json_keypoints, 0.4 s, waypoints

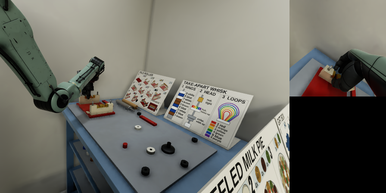R 511 410 81, 3 2 -100, 10 99 3, 28, tips 20 32 148, 31 79 150, 8 80 150, -13 48 79. Base. Camera 123 -541 370, 68 69 -25, 73 -68 13
{"arm": {"points": [507.0, 407.0, 200.8, 508.2, 385.9, 80.2, 513.1, 433.9, 81.5], "thumb": [19.9, 31.9, 148.2], "index": [31.3, 79.0, 150.0], "middle": [7.7, 79.7, 149.9], "ring": [-13.3, 48.5, 79.2]}, "base": [0.0, 0.0, 0.000]}

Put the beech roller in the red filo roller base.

{"arm": {"points": [519.4, 400.5, 236.6, 520.6, 379.4, 116.1, 525.5, 427.5, 117.4], "thumb": [19.8, 31.6, 148.3], "index": [31.2, 79.1, 150.0], "middle": [7.6, 79.8, 149.8], "ring": [-13.3, 48.4, 79.4]}, "base": [0.2, 0.0, 0.000]}
